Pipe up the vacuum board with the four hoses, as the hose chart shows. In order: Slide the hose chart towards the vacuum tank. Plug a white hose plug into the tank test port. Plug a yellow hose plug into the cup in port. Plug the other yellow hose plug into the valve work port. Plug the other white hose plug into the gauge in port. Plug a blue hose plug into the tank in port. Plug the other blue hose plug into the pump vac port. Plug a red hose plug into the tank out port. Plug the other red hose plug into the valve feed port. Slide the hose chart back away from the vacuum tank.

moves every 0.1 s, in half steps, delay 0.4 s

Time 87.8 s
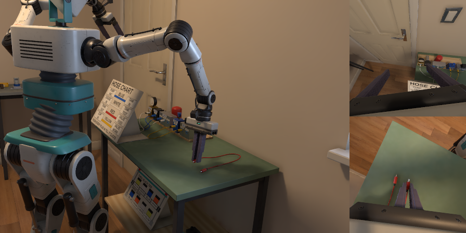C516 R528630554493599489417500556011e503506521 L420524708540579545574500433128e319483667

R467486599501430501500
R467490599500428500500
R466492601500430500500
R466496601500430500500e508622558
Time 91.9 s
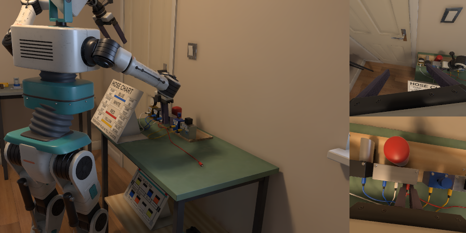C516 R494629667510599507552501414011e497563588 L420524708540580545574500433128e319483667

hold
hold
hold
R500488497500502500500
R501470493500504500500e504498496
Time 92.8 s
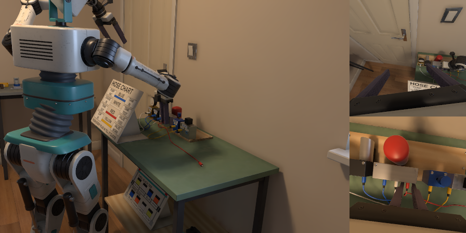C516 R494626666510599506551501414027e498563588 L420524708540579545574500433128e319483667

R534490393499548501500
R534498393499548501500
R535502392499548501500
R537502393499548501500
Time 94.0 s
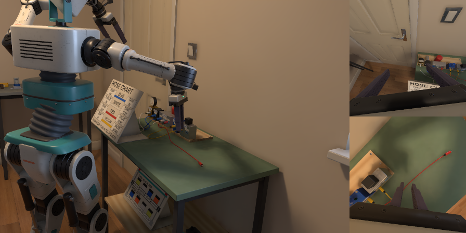C516 R515618602511599495455501411027e510538532 L420524708541579545574500433128e319483667

R540502396500544500500
R540500396500546500500
R535500403499542501500
R531500419499534501500
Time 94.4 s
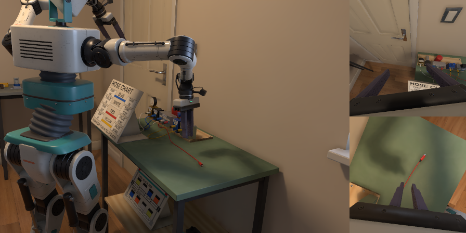C516 R523619579508599492427500431027e506514521 L420524708541579545574500433128e319483667

R523500442500526500500
R512500467500514500500
R504500484499506499500
hold
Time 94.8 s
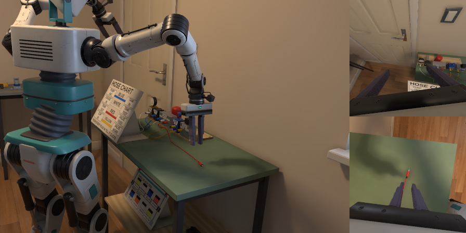C516 R530619561505599490411500455027e501503518 L420524708541579545574500433128e319483667

hold
R500500500
hold
R501506501
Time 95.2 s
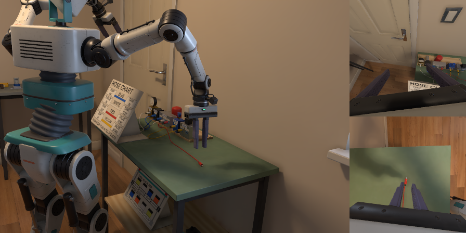C516 R533619554505599489407500464027e499500517 L420524708541579545574500433128e319483667

R501514501499502501500
R503528503
R507544504499504499500
R507552504499504499500
R504554504499504499500
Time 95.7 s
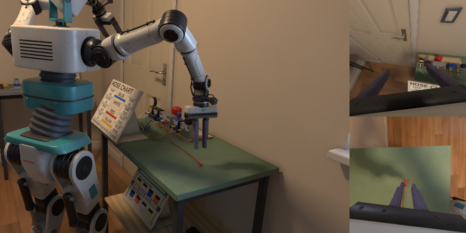C516 R533621554504599489407500465027e500501518 L420524708541579545574500433128e319483667

R504550501
R504544501
R501532501
R500518500
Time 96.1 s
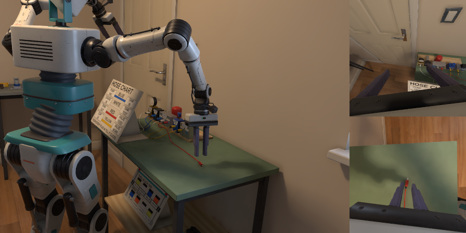C516 R534631555504599487405500467027e504509520 L420524708541579545574500433128e319483667

R500506500
R500502500
hold
R500500500499502501473
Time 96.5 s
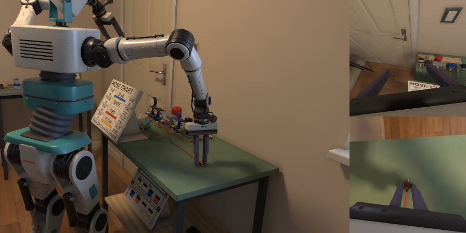C516 R535639555504599487405500468027e506515522 L420524708540579545574500433128e319483667

hold
R500500500500500500500
hold
hold
hold
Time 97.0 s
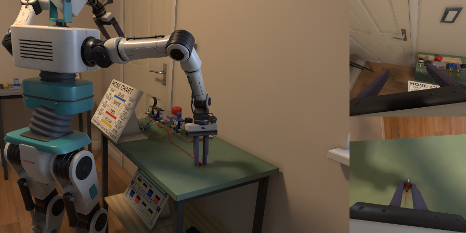C516 R535639555504599487405499468027e506516522 L420524708540579545574500433128e319483667

hold
hold
R499480504500496500500
R497460514500488500500
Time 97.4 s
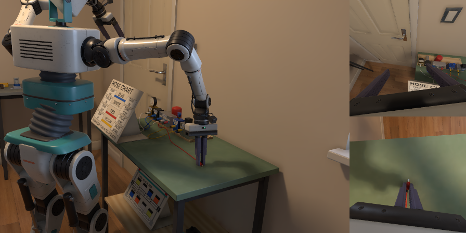C516 R535639555504599487405500468011e506516522 L420524708540579545574500433128e319483667

R489446540500470500500
R481442565500452500500
R477452581501438501500
R474466589501432501500
R474478592501430501500
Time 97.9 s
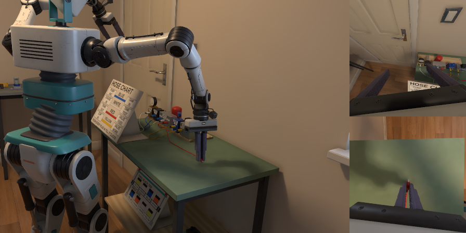C516 R533632559506599488410500457011e505511521 L420524708540579545574500433128e319483667

R473486594501430501500
R472492595501430501500
R472498595500430500500
R475502595500430500500
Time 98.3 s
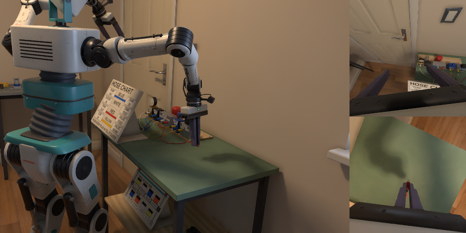C516 R529623576510599492436500423011e505513521 L420524708540579545574500433128e319483667

R473506594501430501500
R472512595501430501500e505584555
R472518592500434500500e501578562
R476522580500442500500e498560557
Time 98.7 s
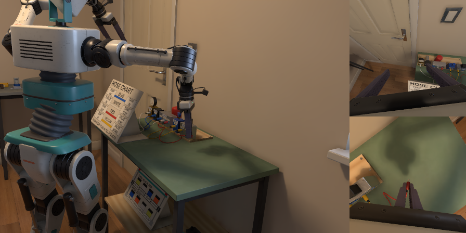C516 R522622599512599499492500400011e510533528 L420524708540579545574500433128e319483667

R482526561501454499500
R489522537501472499500
R493516516501488501500
R499508504
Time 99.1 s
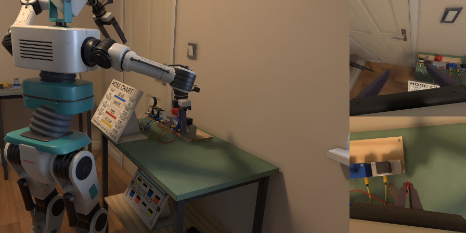C516 R516626619510599504540500408011e510550541 L420524708540579545574500433128e319483667

hold
hold
R503500503
R506500506500500497500
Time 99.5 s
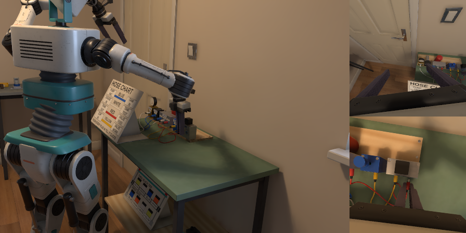C516 R515629624509599506552500415011e509554545 L420524708540579545574500433128e319483667

R510500510
R514500511
R517500511
R519500512
R523502514
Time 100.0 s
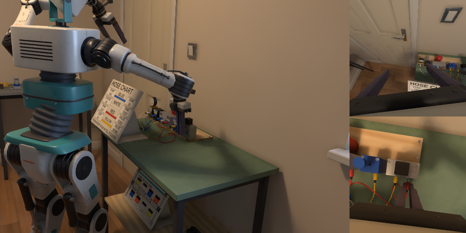C516 R516629624510599506552500415011e509554546 L420524708540579545574500433128e319483667

R523502514
R520502514
hold
hold
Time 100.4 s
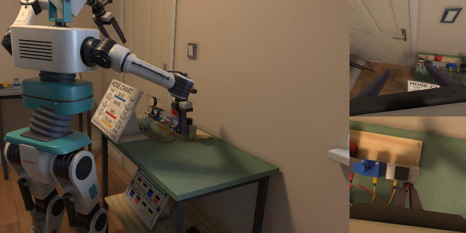C516 R518629626509599505552499415011e509555548 L420524708541579545574500433128e319483667

R504502504
R497502500
R496502499
hold
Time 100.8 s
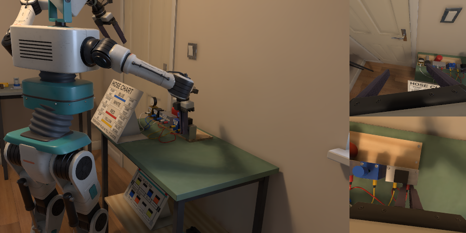C516 R519629626509599505552499415011e509555549 L420524708541579545574500433128e319483667

hold
R496500499499500501516
hold
hold
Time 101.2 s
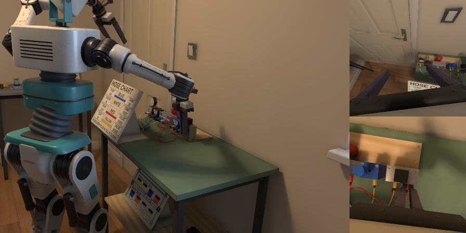C516 R519629626511599506552500414011e509555547 L420524708540579545574500433128e319483667

hold
hold
hold
R497490503499502501500
R492472506497506500500
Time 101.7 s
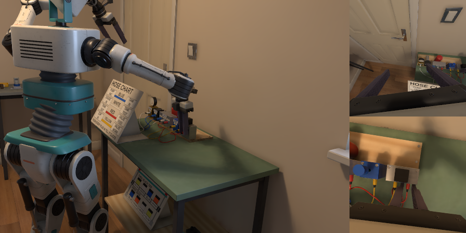C516 R518629626511599506552500414027e509555547 L420524708540579545574500433128e319483667

R475452515493518502500
R454434525486534503500
R438424535480544506500
R428426539479550507500e490498605
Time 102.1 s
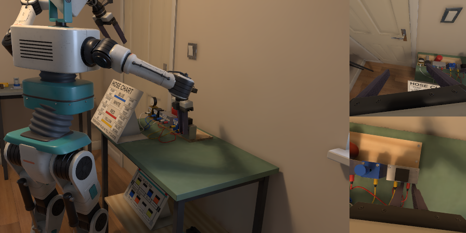C516 R518626627510599505550499413027e509555549 L420524708540579545574500433128e319483667

R423430539479554510523e492474603
R421432541480554512500e491460592
R420434542483554514500e488454581
R416436544485556516500e487450571
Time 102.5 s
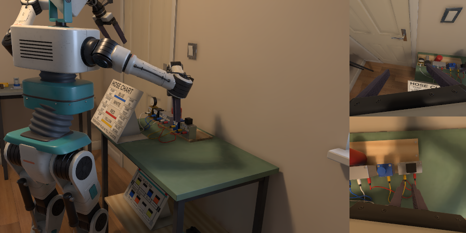C516 R505611634505599490521489403027e508556567 L420524708540580545574500433128e319483667

R414438545487558516500e488448558
R414438548490558519500e489450545
R413438549492558520500e491450535
R412440548493558521500e495450523
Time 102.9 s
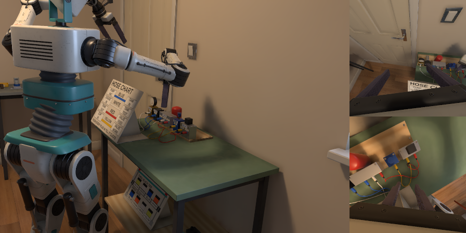C516 R487596643488597477482475405050e506546585 L420524708540579545574500433128e319482667

R410444549495558523500e496462516
R409446551496558521500e496480510
R412456548497554520500
R421470541500546520500
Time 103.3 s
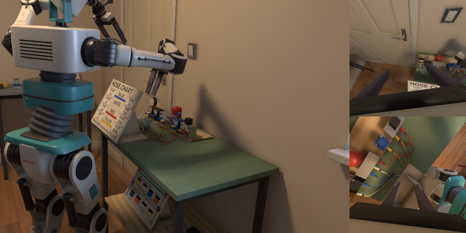C516 R470584652468592479451465420050e504538593 L420524708540579545574500433128e319483667

R442488528500532514500
R469500515500516508500
R486506506
hold
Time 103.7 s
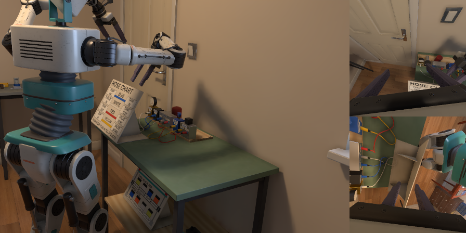C516 R449573664447585496428453449050e502533595 L420524708540579545574500433128e319483667

hold
hold
R494510500
R486522500
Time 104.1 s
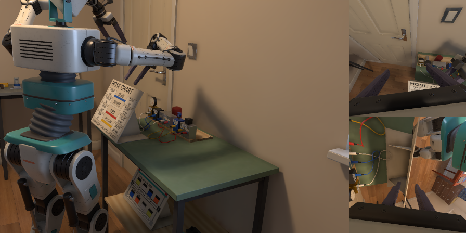C516 R444573665444583499426450454050e502534596 L420524708540579545574500433128e319483667

R476538499
R467548499
R467546499
R475538500500500500460
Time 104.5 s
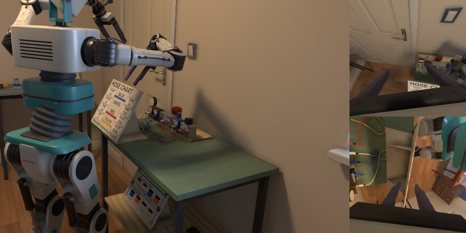C516 R443575665444583500427450454050e502535595 L420524708540579545574500433128e319483667

R483524500500500500460
R492512500501500499460
R497504500500500500460
hold
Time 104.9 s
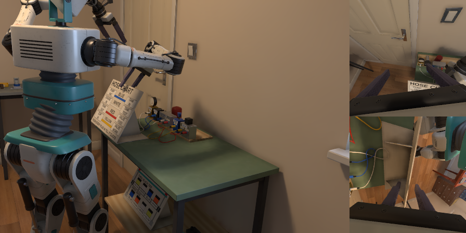C516 R436585665444583499427450454050e501540596 L420524708540579545574500433128e319483667

hold
hold
hold
hold
